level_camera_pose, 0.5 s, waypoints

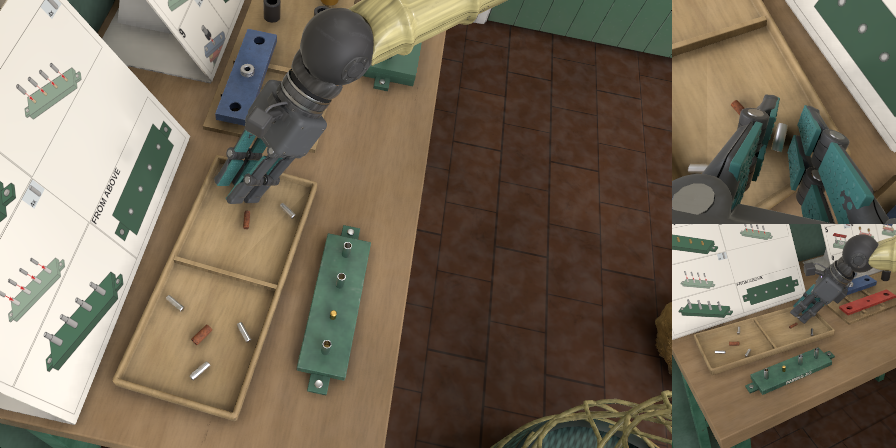R -64 720 478, -49 81 -31, -54 0 84, 21. Camera 755, 8 86 50, 100 -9 0
R484680370451581469446500584021

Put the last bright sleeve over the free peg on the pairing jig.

R484680369451581469446500584000
